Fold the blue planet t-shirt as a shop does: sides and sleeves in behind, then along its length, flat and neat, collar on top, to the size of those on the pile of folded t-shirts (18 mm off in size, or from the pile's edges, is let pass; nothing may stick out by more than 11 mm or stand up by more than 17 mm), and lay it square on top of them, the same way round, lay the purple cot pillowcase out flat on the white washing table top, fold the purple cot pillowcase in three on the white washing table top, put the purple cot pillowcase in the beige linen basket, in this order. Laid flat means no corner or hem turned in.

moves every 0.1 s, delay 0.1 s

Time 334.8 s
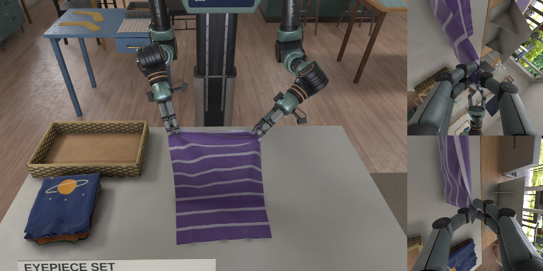C541 R477642419529573438503435425000t500494646i512504647m488505647e461627531 L543646422429555455498435424000t500507647i512495648m488496647e585626527

R499513517 L499513517501499500500
R499514518501500500500 L499515518501498500500
R499516519502500500500 L500516519501498500500
R499517519 L499517520501498500500
R499518520501500500500 L499518521502498500500
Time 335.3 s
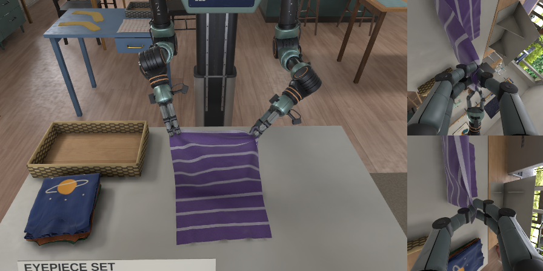C541 R476650427529574440503436423000t500494646i512504647m488505647e461626540 L543653430431555454500436423000t500507647i512495648m488496647e584626536

R499520522502500500500 L499519522502498500500
R499520523 L499520523502498499500
R499521523502500500500 L499521524501498499500
R499522524 L499521524502498500500
R498522525502500500500 L499522525502498500500
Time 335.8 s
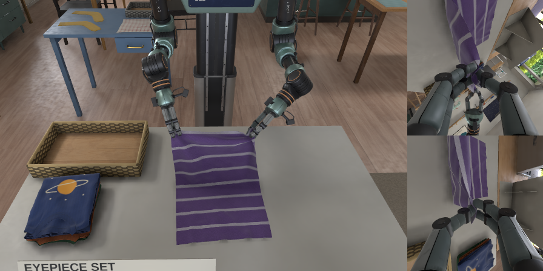C541 R476660438529576442503439421000t500494646i512504647m488505647e460623551 L542664441433557453502438421000t500507647i512495648m488496647e582625547

R498523525502500500500 L498522525502498500500
R498524525502500500500 L498524526502499499500
R498525526503500500500 L498524526502500499500
R498525526503500500500 L498524526503500499500
R499525526503500501500 L498525527503499500500
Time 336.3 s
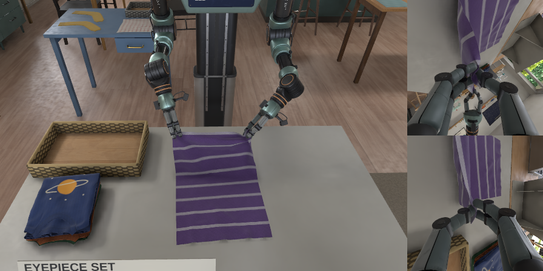C541 R475673451529578445503442419000t500494646i512504647m488505647e458619562 L542676453434559454504441419000t500507647i512495648m488496647e580622557

R499525525502500501500 L498523525503499500500
R499525526502500500500 L498524526
R498524526503500500500 L498522525502500499500
R498523525503500500500 L498522525503500500500
R498522523503500500500 L498520523503500500500
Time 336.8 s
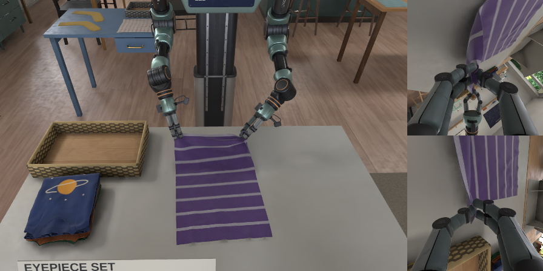C541 R475686464528581448504445416000t500494646i512504647m488505647e457615570 L541688467435562456504445417000t500507647i512495648m488496647e578619564

R498521523503500500500 L499519522503500499500
R499519522503500500500 L499517522503500499500
R499519523503500500500 L498516521503500499500
R499518522503500500500 L498516521503499499500
R498517521503500500500 L498515520504499499500
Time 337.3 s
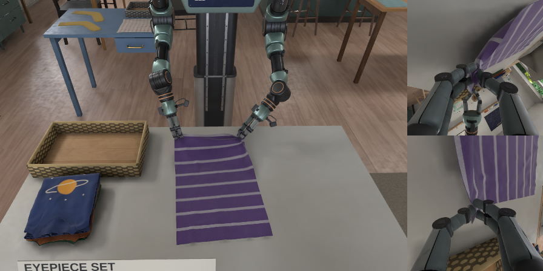C541 R474697476528583453504450414000t500494646i512504647m488505647e456612574 L540698478435565459504449414000t500507647i512495648m488496647e576617568

R498515519503500501500 L499513518
R499515518503500501500 L499513517503500500500
R499513517503500500500 L499511516503500500500
R499513517503500500500 L499510515503500499500
R499511516502500500500 L499509514503500499500
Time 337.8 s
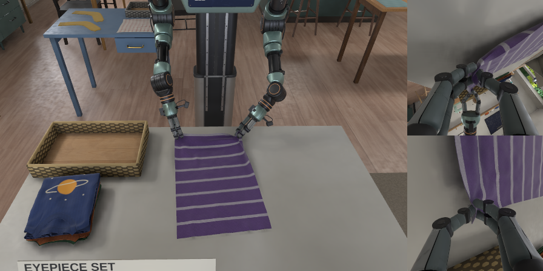C541 R473705486528586457504454411000t500494646i512504647m488505647e456610577 L539705487436567462504454411000t500507647i512495648m488496647e575616571

R499510515502500500500 L499509513
R499508512502500500500 L499507512502499500500
R499507510502500500500 L499506510
R500505506 L499503506501500500500
R500502502
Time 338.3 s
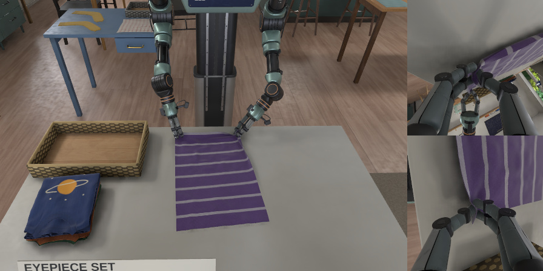C541 R473710493528587460504457410000t500494646i512504647m488505647e455609578 L539709494437569464505457410000t500507647i512495648m488496647e574615573

hold
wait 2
L500500499
R501500499 L501500498
R501500498 L501500498
hold
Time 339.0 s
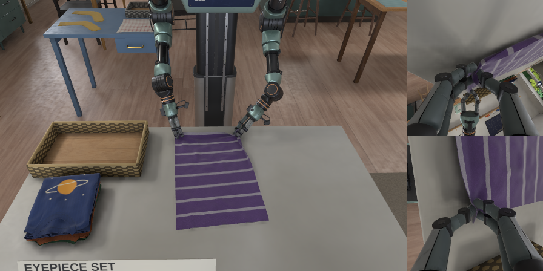C541 R473711494528587460504458409000t500494646i512504647m488505647e456609578 L539710494437569464504458410000t500507647i512495648m488496647e574615572

hold
hold
R500498500t500510495i500492496m500492496 L500499500497500500500
R500497501t500498498i500503499m500503499 L500497500494500500500
R500496502t500483500i500518500m500517500 L500495500491500499500
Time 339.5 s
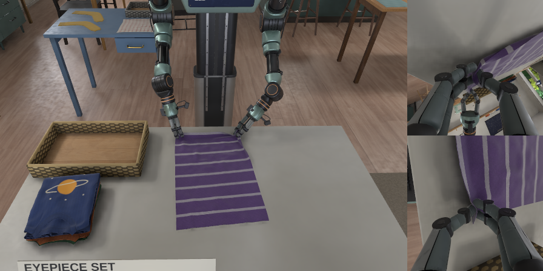C541 R473710493528587460504458409000t500494646i512504647m488505647e456609578 L539710494437568463504455411000t500507647i512495648m488496647e574615572

R500496503t500477500i500522500m500522500 L500494499489500499500
R500495503t500479501i500521500m500520501 L500494499487500499500
R499496503t500489500i500512500m500511500 L500494500487500500500
R499495504 L500493499486499500500
R498495506 L500493499486499499500
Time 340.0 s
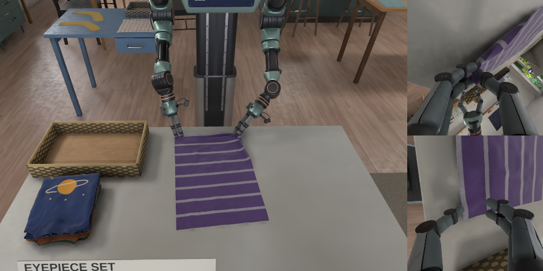C541 R473708495528588460504458409039t500471646i512527647m488527647e456608580 L539706494438560450504438422000t500507647i512495648m488496647e574613576

R498494507 L500493499486500499500
R498494507 L500494500486500499500
R498493507 L500494499487500499500
R498491509 L500494499488500499500
R497490510 L500495499489500500500
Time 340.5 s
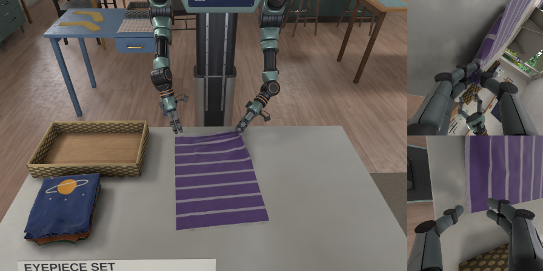C541 R472705499528588460504458409040t500471646i512528647m488528647e455605583 L539703493439547436503421439000t500507647i512495648m488496647e574612577

R497489510 L500496499491500500500
R498493506
hold
hold
L500500499500500500500
hold
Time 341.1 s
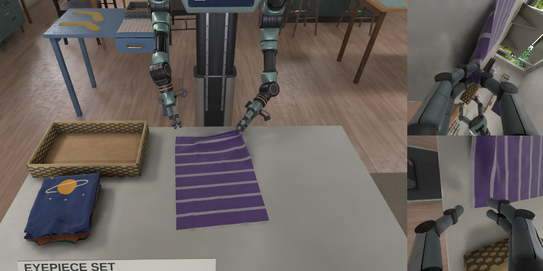C541 R471702502528587460504458409040t500471646i512528647m488528647e453601587 L539702493439541432503415447000t500507647i512495648m488496647e574612576

hold
L500499500
Li500508497
L501499502t500499498i500501498m500498499
L501498504t500512499i500487499m500486500
L502497506t500520499i500479499m500478500
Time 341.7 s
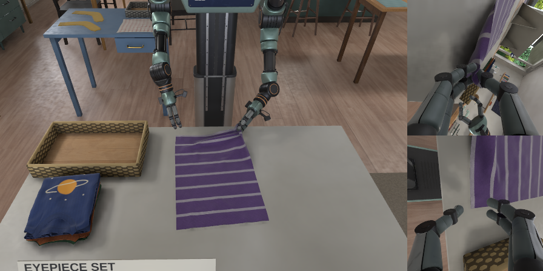C541 R471702502528587460504458409040t500471646i512528647m488528647e453601587 L539702493439540432503415447000t500507647i512495648m488496647e574612577

L503497506t500520499i500478499m500478500
L505497507t500513500i500486500
L506497507m500493500
L506496508i500498500
L507496507
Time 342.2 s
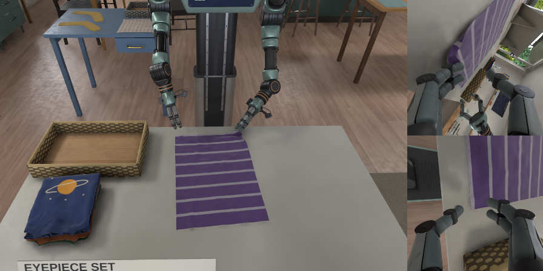C541 R471702502528587460504458409040t500471646i512528647m488528647e453601587 L541700497439541432503415447038t500528646i512473647m488473647e575610579

L508496508
L508495509
L509494510
L510492510
L510492511
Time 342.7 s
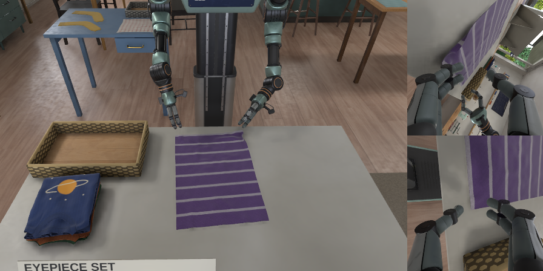C541 R471702502528587460504458409040t500471646i512528647m488528647e453601587 L545698501439541432503415447039t500529646i512472647m488472647e579607583

L510491510
L507494507
hold
hold
hold
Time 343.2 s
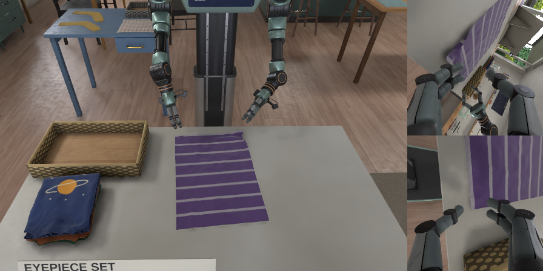C541 R471702502528587460504458409040t500471646i512528647m488528647e453601587 L549695505439541432503415447039t500529646i512472647m488472647e582603586

B500496503
B499484512
B498470522
B497465526
B498473520
hold
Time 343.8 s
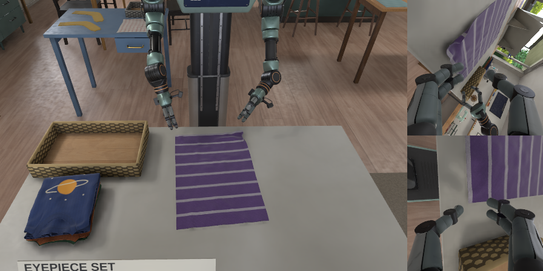C541 R465702500529588462508458410040t500471646i512528647m488528647e441601584 L542695507442540429506415447039t500529646i512472647m488472647e571603590

hold
hold
hold
hold
L493498500
